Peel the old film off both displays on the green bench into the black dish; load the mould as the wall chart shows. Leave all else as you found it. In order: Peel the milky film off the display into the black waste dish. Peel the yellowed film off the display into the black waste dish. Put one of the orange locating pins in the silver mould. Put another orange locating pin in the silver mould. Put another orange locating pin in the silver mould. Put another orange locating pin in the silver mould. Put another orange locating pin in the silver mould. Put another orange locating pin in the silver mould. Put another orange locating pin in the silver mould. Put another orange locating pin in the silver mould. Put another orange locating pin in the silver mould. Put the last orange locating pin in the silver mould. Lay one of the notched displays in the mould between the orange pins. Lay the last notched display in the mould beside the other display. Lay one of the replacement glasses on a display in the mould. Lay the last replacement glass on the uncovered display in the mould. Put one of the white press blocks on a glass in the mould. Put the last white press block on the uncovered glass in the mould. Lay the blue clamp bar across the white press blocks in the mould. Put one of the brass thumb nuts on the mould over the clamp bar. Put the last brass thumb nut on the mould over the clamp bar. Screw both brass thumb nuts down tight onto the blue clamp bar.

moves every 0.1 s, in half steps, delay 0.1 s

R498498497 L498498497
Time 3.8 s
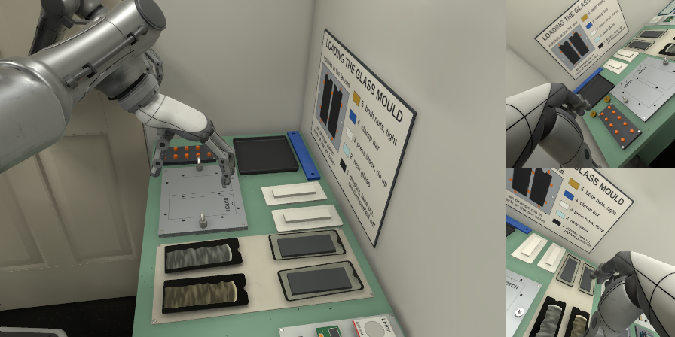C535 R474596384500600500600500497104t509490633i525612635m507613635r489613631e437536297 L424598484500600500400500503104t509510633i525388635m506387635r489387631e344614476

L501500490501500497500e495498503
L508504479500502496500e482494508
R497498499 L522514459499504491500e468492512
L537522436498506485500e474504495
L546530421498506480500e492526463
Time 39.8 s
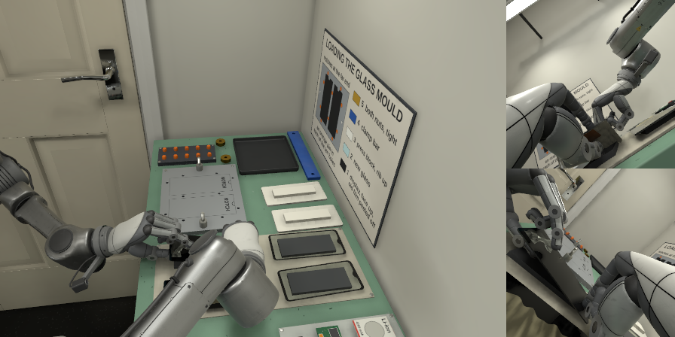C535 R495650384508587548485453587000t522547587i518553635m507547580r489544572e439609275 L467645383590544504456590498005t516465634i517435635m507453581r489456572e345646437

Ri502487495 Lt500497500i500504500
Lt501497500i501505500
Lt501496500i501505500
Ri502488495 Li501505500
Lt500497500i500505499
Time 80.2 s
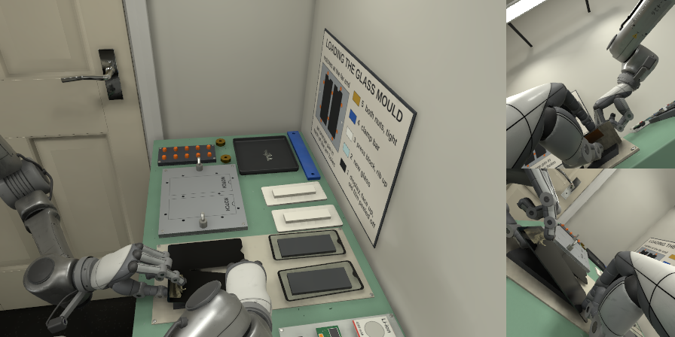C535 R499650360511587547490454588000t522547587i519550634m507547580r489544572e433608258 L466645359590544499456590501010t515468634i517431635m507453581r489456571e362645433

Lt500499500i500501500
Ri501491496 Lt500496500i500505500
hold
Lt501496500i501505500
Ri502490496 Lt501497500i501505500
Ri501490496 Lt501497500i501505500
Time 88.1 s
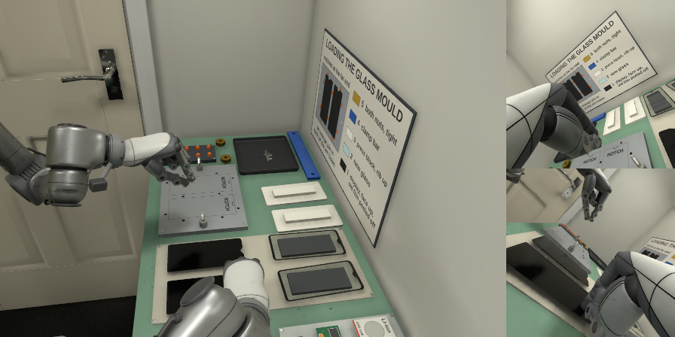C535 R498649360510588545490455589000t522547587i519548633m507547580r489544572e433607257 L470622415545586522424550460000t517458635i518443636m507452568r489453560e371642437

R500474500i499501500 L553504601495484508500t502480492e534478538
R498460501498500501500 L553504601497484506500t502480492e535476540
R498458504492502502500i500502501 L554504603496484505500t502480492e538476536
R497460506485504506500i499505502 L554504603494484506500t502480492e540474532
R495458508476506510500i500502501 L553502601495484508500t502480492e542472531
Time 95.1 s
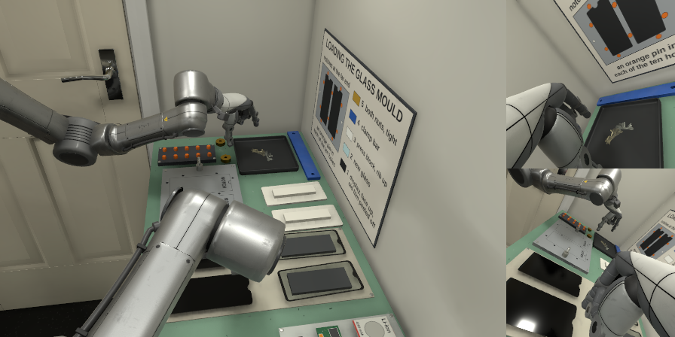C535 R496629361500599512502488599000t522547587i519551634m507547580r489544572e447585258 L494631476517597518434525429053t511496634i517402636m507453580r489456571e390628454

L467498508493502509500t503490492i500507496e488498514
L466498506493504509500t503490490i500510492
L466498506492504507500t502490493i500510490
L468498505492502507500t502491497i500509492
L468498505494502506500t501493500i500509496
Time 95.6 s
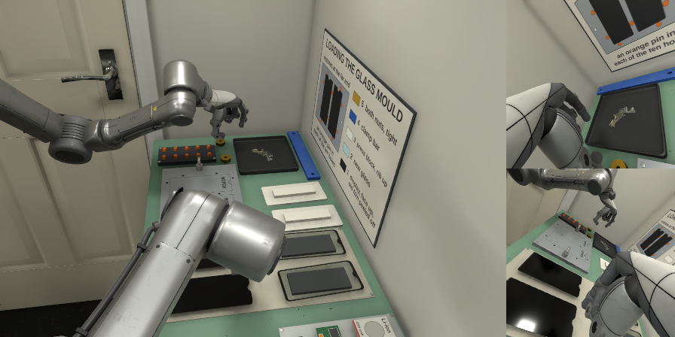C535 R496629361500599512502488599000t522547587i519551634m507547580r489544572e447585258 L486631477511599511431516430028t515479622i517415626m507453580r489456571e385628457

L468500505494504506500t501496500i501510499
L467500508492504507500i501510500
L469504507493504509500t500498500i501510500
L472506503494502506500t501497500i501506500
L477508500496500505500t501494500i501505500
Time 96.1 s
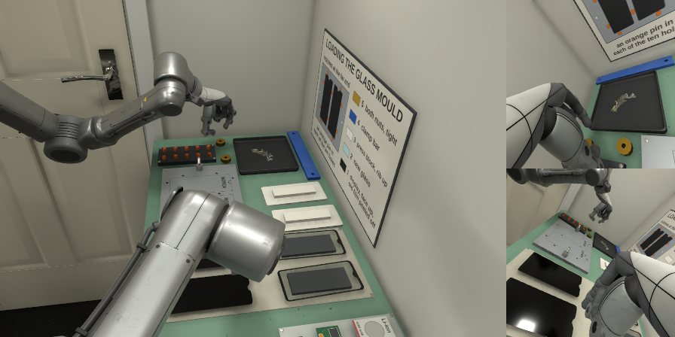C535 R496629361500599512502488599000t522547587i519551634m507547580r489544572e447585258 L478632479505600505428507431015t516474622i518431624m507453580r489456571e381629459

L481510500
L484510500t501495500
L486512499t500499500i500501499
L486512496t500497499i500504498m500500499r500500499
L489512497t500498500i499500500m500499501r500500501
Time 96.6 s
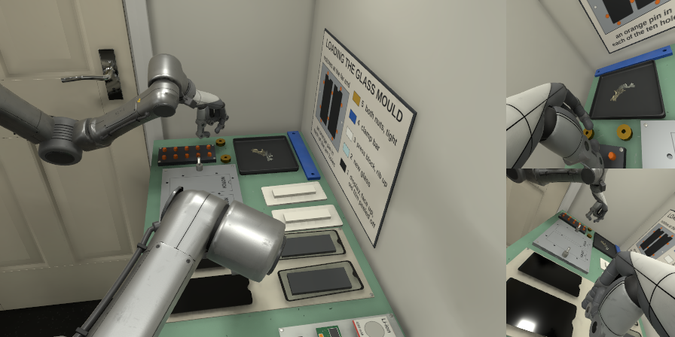C535 R496629361500599512502488599000t522547587i519551634m507547580r489544572e447585258 L474635479504600504428505431007t517467622i519434624m507453580r489456571e377631459

L489510497t500498500i500501500m500499501r499500500
L492506498t500497499i500503499m500500498r500500498
Lt500499500i500499500m499500500r500501500
Lm500500501r500500501
hold
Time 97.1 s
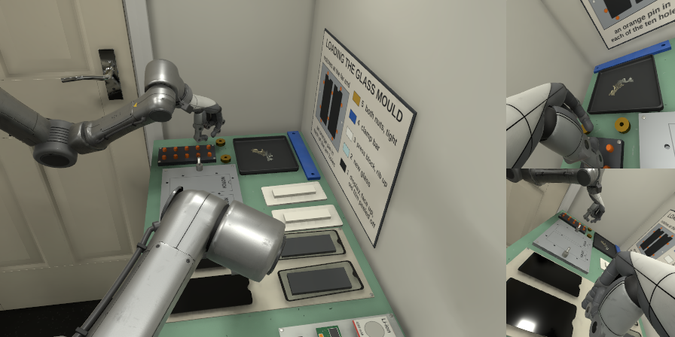C535 R496629361500599512502488599000t522547587i519551634m507547580r489544572e447585258 L472638479504600504428505431004t517464622i519436623m507453579r489457571e375632458

hold
L497498499496500498500
L496502498494500494500
L495518496493500492500
L494534497493500492500
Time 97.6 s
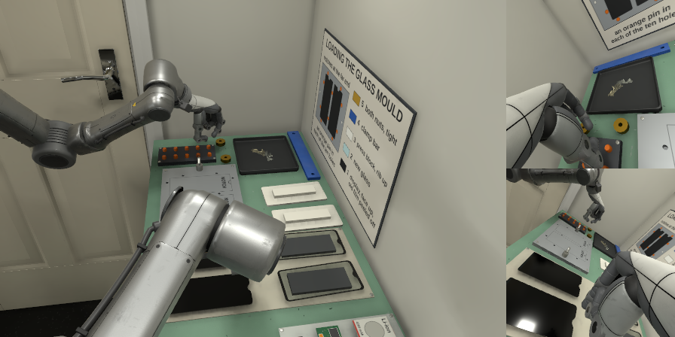C535 R496629361500599512502488599000t522547587i519551634m507547580r489544572e447585258 L472639478507600500428505431005t517465622i519434624m507453580r489457572e373633457

L495548496e474512492
L496552498
L497540499
L499526498
L499516498
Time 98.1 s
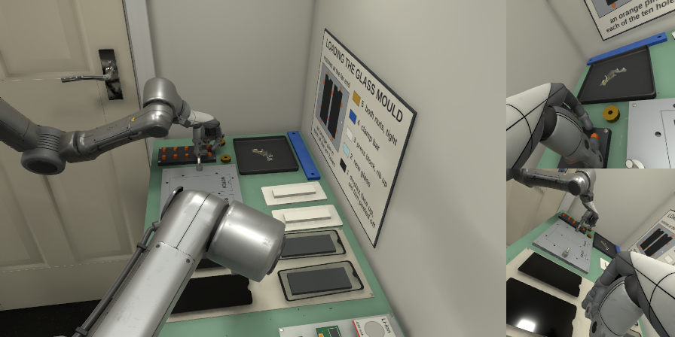C535 R496629361500599512502488599000t522547587i519551634m507547580r489544572e447585258 L471650478509600498428505431005t517465622i519434624m507453580r489457572e368636455

L497514499
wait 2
L500504500t500501501
hold
Lt500500501i500501501
Lt500497501i500504501
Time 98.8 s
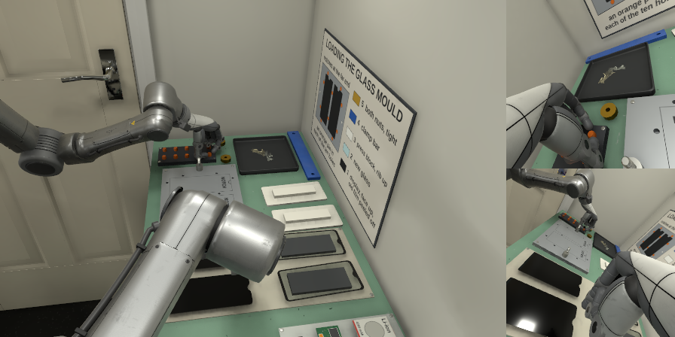C535 R496629361500599512502488599000t522547587i519551634m507547580r489544572e447585259 L471652478509600498428505431005t517464622i519434623m507453580r489457572e367637455

hold
Lt501496500i501505500
Lt500501500i500503500
Lt500497499i500503499m500500499r500500499
Lt500496499i500503498m500500497r500500497
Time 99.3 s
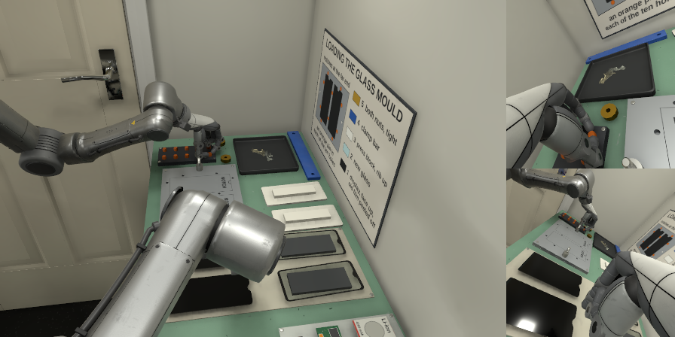C535 R496629361500599512502488599000t522547587i519551634m507547580r489544572e447585259 L472652478509600499428506431001t518463622i519438624m507453580r489456571e367636455

Lm500500496
Lr500500497
Lm500500497r500500497
Lm500500497r500500497
hold
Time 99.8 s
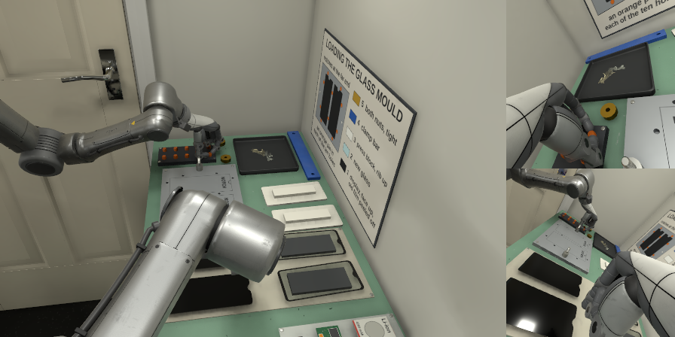C535 R496629361500599512502488599000t522547587i519551634m507547580r489544572e447585259 L471652478509600498428505431000t518462622i519438623m507453575r489456566e367637455

L497500499i500502500m500500497r500499498
L497496499t500498500m500500499
L498492501
L500490500
L499490498m500500501r500500501
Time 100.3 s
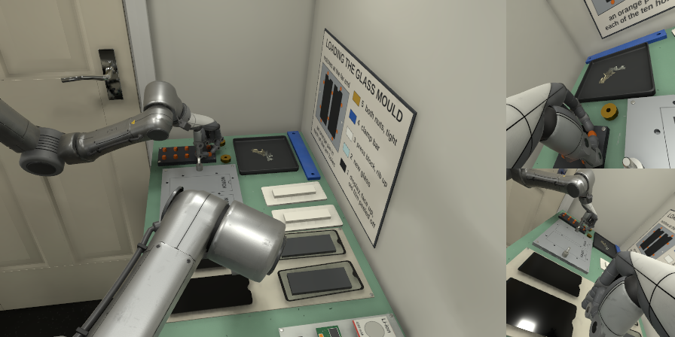C535 R496629361500599512502488599000t522547587i519551634m507547580r489544572e447585258 L472651478509600498428505431000t518462622i519437624m507453573r489455564e368636455

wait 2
Lm500500501r500500501
hold
L497488499
L497476499500502500500
L499458498500508500500
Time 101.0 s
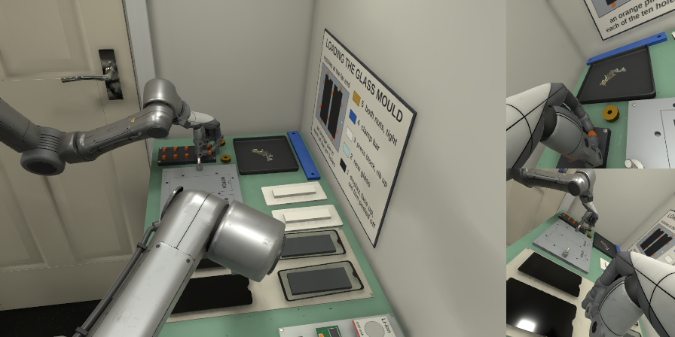C535 R496629361500599512502488599000t522547587i519551634m507547580r489544572e447585258 L471648478509600498428505431000t518462622i519437624m507453574r489455566e368636456

L501446495500514500500
L510448471500520500500
L523458440500524500500
R499498498 L532476416500526500500
L537490406500528500500
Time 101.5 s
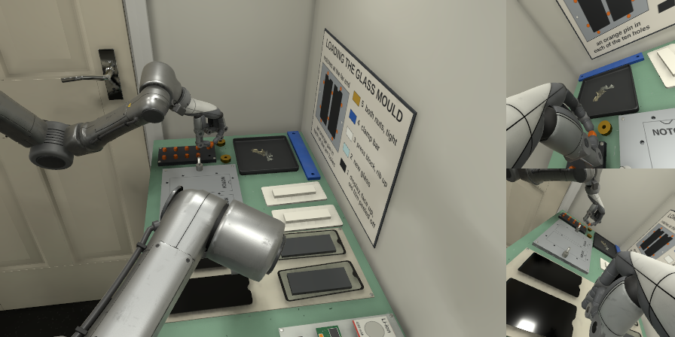C535 R496629361500599512502488599000t522547587i519551634m507547580r489544572e447585258 L476638467508600497416505446000t518462622i519437624m507453574r489455566e374633457

L540498402500528500500
L538498403500526500500e538496478
L536498404497526499500e538494478
L538498403497526499500e540494474
L538498403499526498500
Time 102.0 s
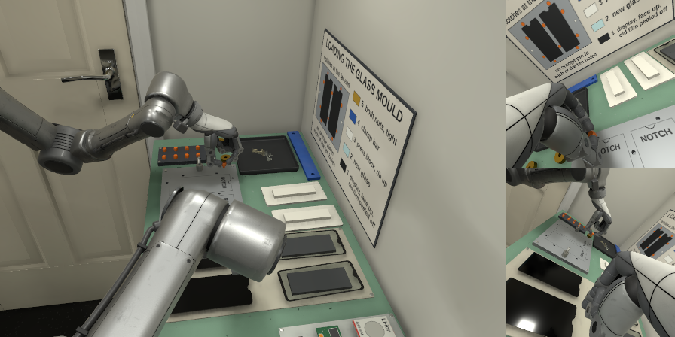C535 R496629361500599512502488599000t522547587i519551634m507547580r489544572e447585259 L486638441507600495406505468000t518462622i519437624m507453574r489455566e384633450

L536500404499526498500
L532510416500522500500
L526520434500518500500
L514536461499510498500
L502546485
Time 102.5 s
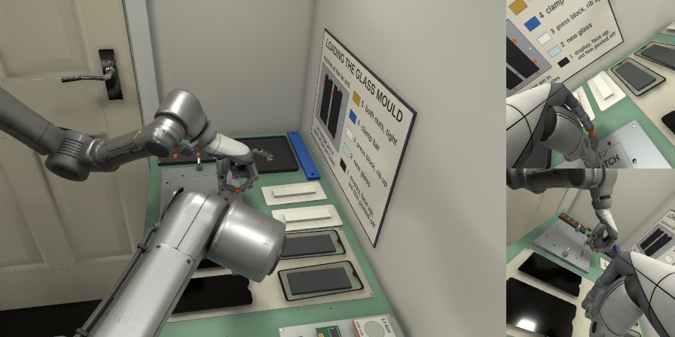C535 R496629361500599512502488599000t522547587i519551634m507547580r489544572e447585258 L494642422506600495401505485000t518462622i519437624m507453574r489455566e390632443

L496540498
L497524502
L498512501
hold
L498498501
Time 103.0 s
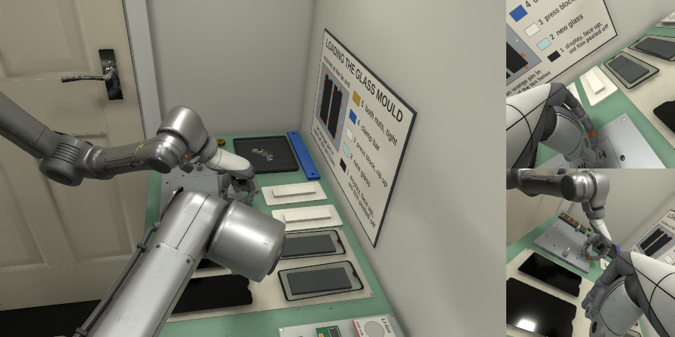C535 R496629361500599512502488599000t522547587i519551634m507547580r489544572e447585258 L494648421506600494401506485000t518462622i519437624m507453574r489455566e388634442

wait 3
L498502501
L498506501
L498508501
L500506500
L497508499
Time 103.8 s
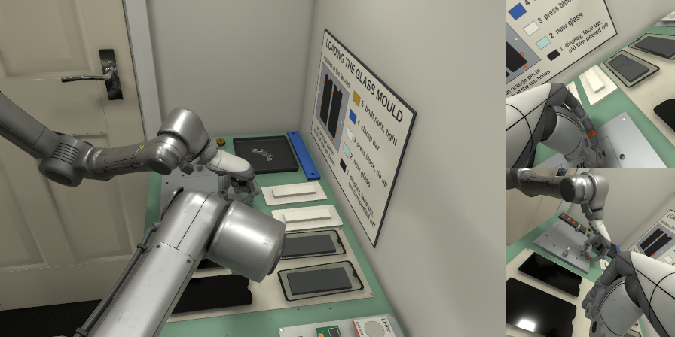C535 R496629361500599512502488599000t522547587i519551634m507547580r489544572e447585258 L494650422506600494401505485000t518462622i519437624m507453574r489455566e387634442

L497508499
hold
hold
hold
Lt500499500i500501500
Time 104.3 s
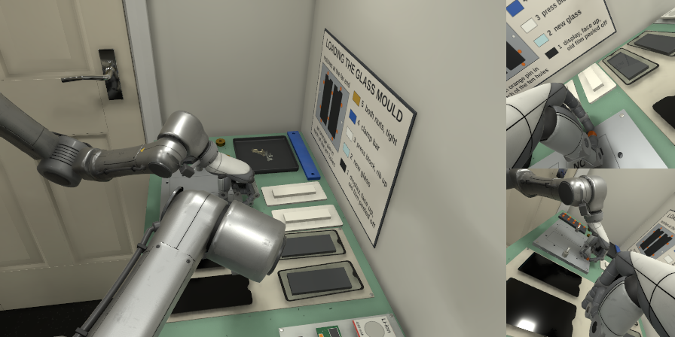C535 R496629361500599512502488599000t522547587i519551634m507547580r489544572e447585258 L494651422507600494401506485000t518462622i519437624m507453574r489455566e386635442

Lt500499500i500501500
Lt500501500i500499500
hold
Lt500501500i500498500
Lt500502500
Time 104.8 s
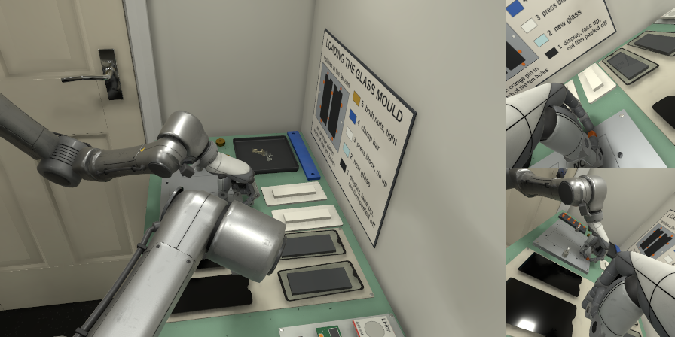C535 R496629361500599512502488599000t522547587i519551634m507547580r489544572e447585258 L494651422507600494401506485002t517463622i519436624m507453574r489455566e386635442

Lt500503500i500497500
Li500498500
hold
hold
L497488499t500501500
L497474499
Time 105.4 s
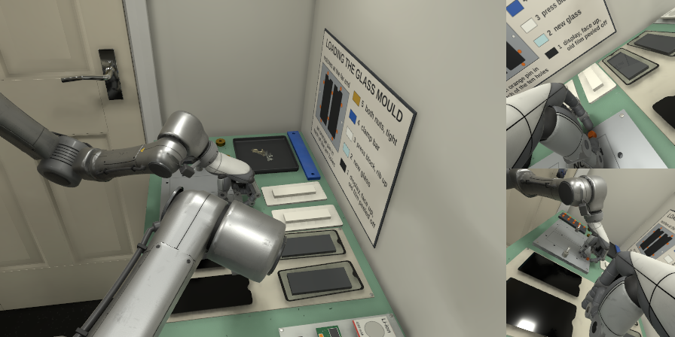C535 R496629361500599512502488599000t522547587i519551634m507547580r489544572e447585258 L494651422506600494401505485006t517465622i519434624m507453574r489455566e387635442

L497454506500496500500t500499500m500500502r500500502
L493434516500490500500t500499500m500500504r500501503
L484436540500484500500m499500504r500501504
L470462571500482500500m499500503
L461486595500484500500m500500502r500500502e471496545
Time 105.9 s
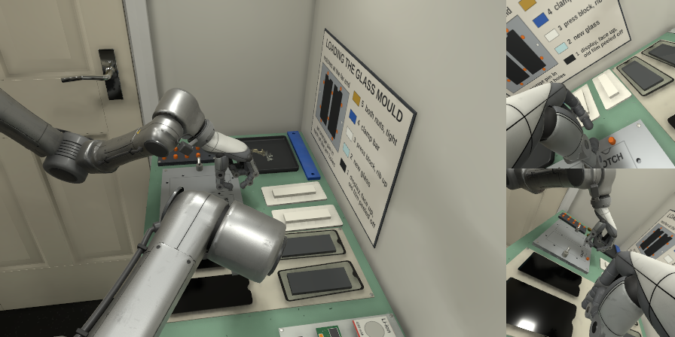C535 R496629361500599513502487599000t522547587i519551634m507547580r489544572e447585258 L491638430507600495403506475005t517465622i519433624m507453578r489457570e388633445

L461498602499484503500
L461500602500484500500m500500501
L461500602500484500500
L460498601500484500500
L460498601501484502500
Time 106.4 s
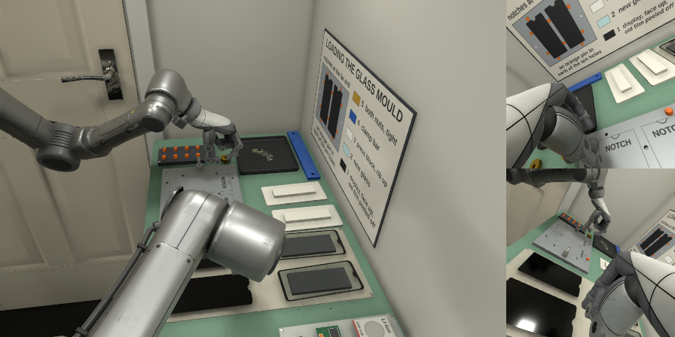C535 R496629361500599513502487599000t522547587i519551634m507547580r489544572e447585258 L481638457508600495408505461005t517465622i519433624m507453580r489456571e377632457

L460498601501484502500
L461498602502482499500
L462504597502484499500
L466512588503486501500
L475528564501488502500
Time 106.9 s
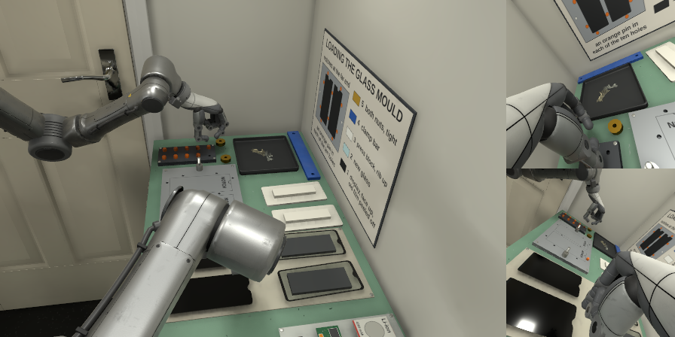C535 R496629361500599512502488599000t522547587i519551634m507547580r489544572e447585258 L472639483508600496414505449005t517465622i519433624m507453580r489456571e368631465

L485548534
L493552509
L497540499
L499528498502500499500
L499520498
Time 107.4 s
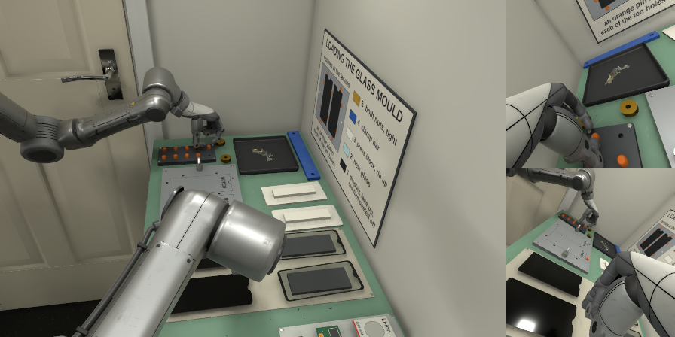C535 R496629361500599512502488599000t522547587i519551634m507547580r489544572e447585259 L470651488508600497416505446005t517465622i519433624m507453580r489456571e363633463

L498512497
hold
hold
Li499500500
Lt499502501
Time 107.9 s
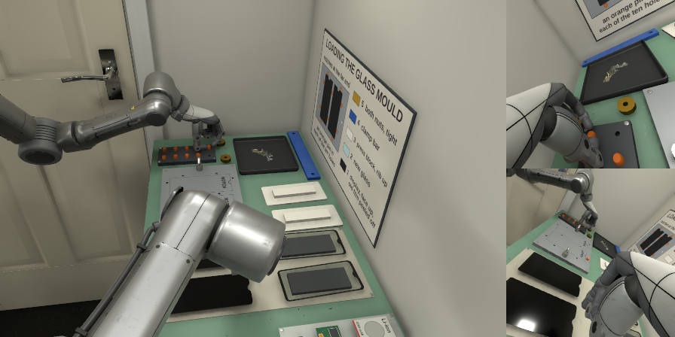C535 R496629361500599512502488599000t522547587i519551634m507547580r489544572e447585259 L470652488508600497416505446004t517464622i519433623m507453580r489456571e363633463

Lt500499501i500502500
Lt500496501i500504501
hold
Lt501496500i501505500
L498506501t500499499i500502499
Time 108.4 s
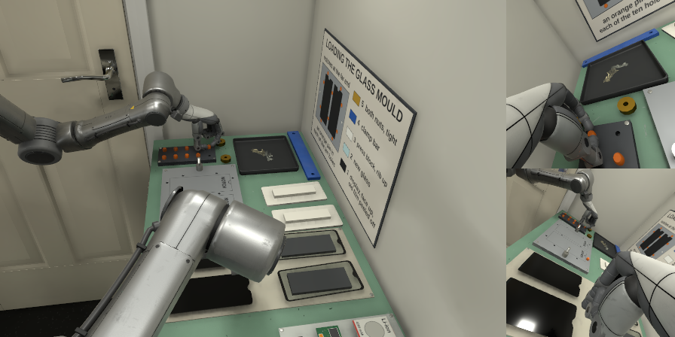C535 R496629361500599512502488599000t522547587i519551634m507547580r489544572e448585259 L470651488508600497416505446000t518461623i519436624m507453580r489456571e363633463

Lt500496498i500504498m500500498r500500498
Li500503498m500500496r500500497
Lt500496499r500500497
Lm500500497r500500497
Lm500500497r500500497
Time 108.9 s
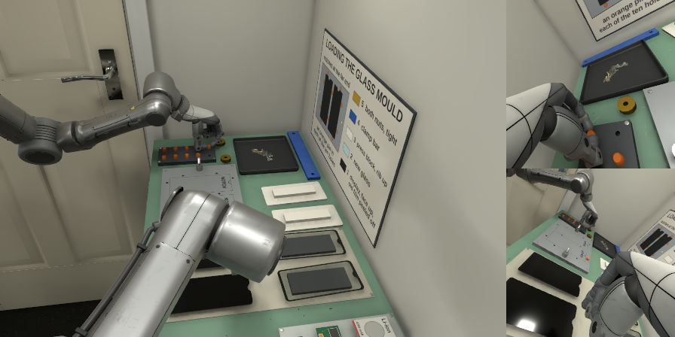C535 R496629361500599513502487599000t522547587i519551634m507547580r489544572e447585259 L470652488508600497416505446000t518461622i519437623m507453576r489456567e363633463

hold
L497502499m500499497r500499498
L497498499t500497500
L498494501t500498500i500502500m500499500
L498490501m500500501
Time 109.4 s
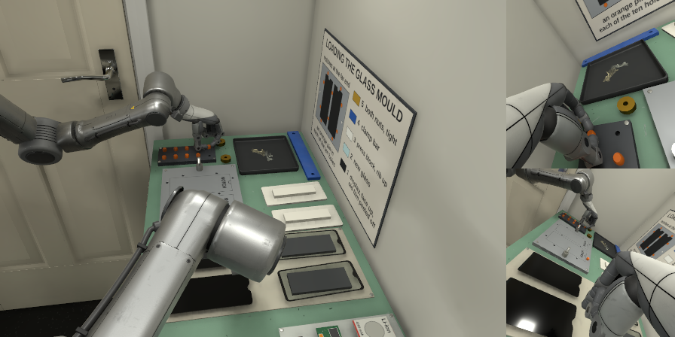C535 R496629361500599512502488599000t522547587i519551634m507547580r489544572e448585259 L470651488508600497416505446000t518461622i519436623m507452572r489455564e363633463

L497490499r500500501
Lm500500501
L499496498
Lm500500501r500500501
Lm500500501
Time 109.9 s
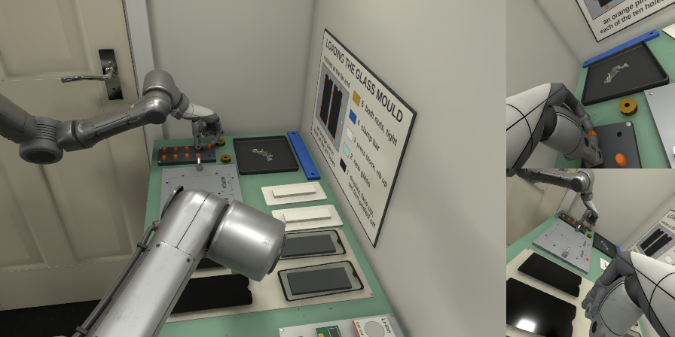C535 R496629361500599512502488599000t522547587i519551634m507547580r489544572e447585259 L470650488508600497416505446000t518460622i519436624m507452573r489455566e363633463

L499494498
L499484498m500500501e503494510
L499470498500502500500
L499450498500508500500
L505442485500516500500
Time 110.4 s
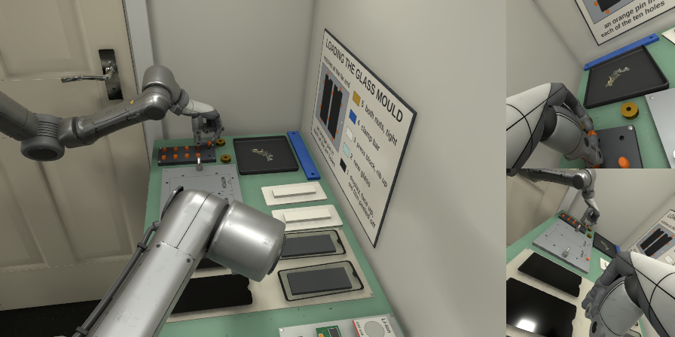C535 R496629361500599512502488599000t522547587i519551634m507547580r489544572e447585259 L470645488508600497415505448000t518460622i519436624m507453574r489455566e364631466

L521452457500524500500
L535468430500526500500
L546484412500526500500
L551492405500526500500
L551498405497526499500
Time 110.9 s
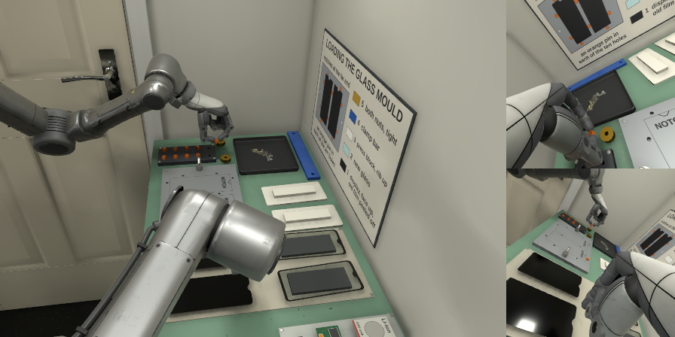C535 R496629361500599512502488599000t522547587i519551634m507547580r489544572e448585259 L480638470507600496405505469000t518460622i519436624m507453574r489455566e374628465

L547502410497524499500
L541510420499522498500
L532522439499516498500
L517540466499508498500
L505546488
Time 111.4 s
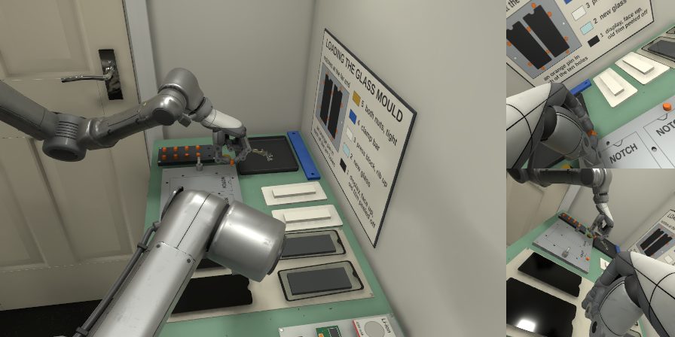C535 R496629361500599512502488599000t522547587i519551634m507547580r489544572e447585259 L489643452506600494401505485000t518460622i519436624m507453574r489455566e381629459

L496536498
L496522500500500500500
L497508499
hold
hold
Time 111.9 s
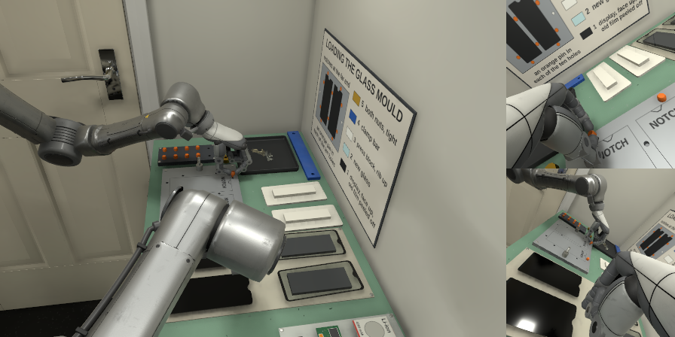C535 R496629361500599512502488599000t522547587i519551634m507547580r489544572e447585258 L489648452506600494401505485000t518460622i519436624m507453574r489455566e379631458

hold
L500502500
L501506502
L500506500
L498506501
L497508499
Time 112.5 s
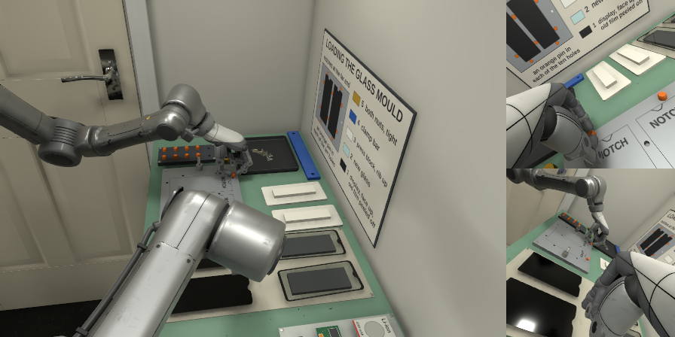C535 R496629361500599512502488599000t522547587i519551634m507547580r489544572e447585258 L490650452506600494401505485000t518461622i519436624m507453574r489455566e379631458

L495508499
L496504498
hold
hold
L498500501
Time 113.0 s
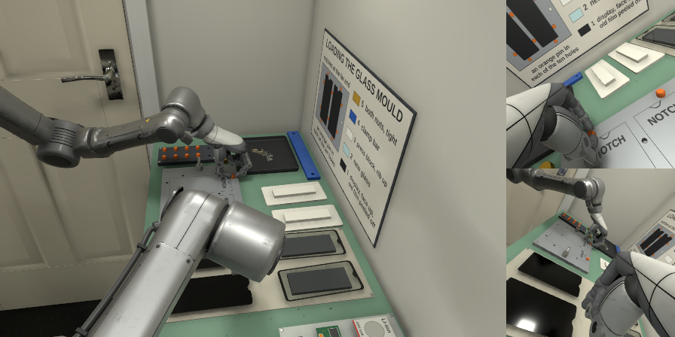C535 R496629361500599512502488599000t522547587i519551634m507547580r489544572e447585258 L489651452506600494401505485000t518461622i519437624m507453574r489455566e378632457

Lt500499500i500501500
Lt500501500i500499500
hold
Lt500501500i500499500
Lt500501500i500499500
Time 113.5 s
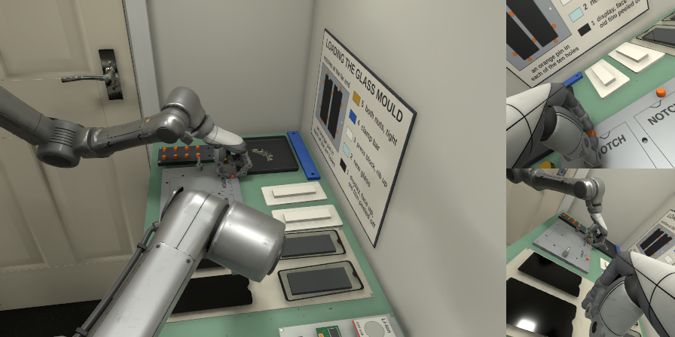C535 R496629361500599512502488599000t522547587i519551634m507547580r489544572e447585258 L489651452506600494401505485001t518462622i519435624m507453574r489455566e378632457

Lt500502500i500497500
Lt499503500i499497500
hold
Li499500500
L497494499i500501500
